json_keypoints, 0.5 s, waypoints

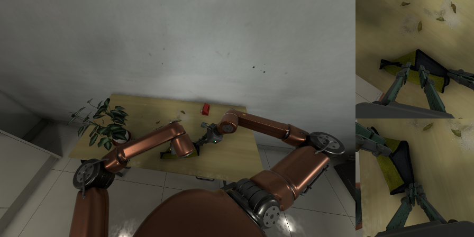R 411 -364 24, 29 30 -91, 73 -68 1, 2. L 458 -222 59, 34 -16 -93, -42 -91 0, 29. Camera 225 -45 743, 48 -36 -80, -60 -80 0
{"right": {"points": [377.2, -399.4, 133.2, 403.4, -356.2, 23.9, 419.4, -371.1, 24.0]}, "left": {"points": [417.5, -203.6, 170.2, 448.2, -244.6, 58.9, 468.7, -200.3, 59.0]}}

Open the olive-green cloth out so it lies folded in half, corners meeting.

{"right": {"points": [377.0, -400.1, 130.5, 403.6, -357.9, 20.9, 418.3, -371.5, 21.0]}, "left": {"points": [428.4, -213.7, 136.2, 461.2, -252.9, 25.0, 479.4, -207.6, 25.0]}}
